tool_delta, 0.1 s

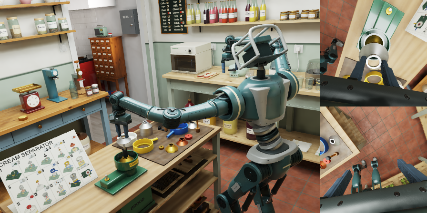R 454 472 1895, 0 100 0, 87 0 49, 110. L -259 625 1301, 0 100 1, -88 0 48, 37. Base. Camera 870, -3 35 94, 100 10 0

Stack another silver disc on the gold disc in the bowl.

R500500500 L504501504500501500491 B500500500
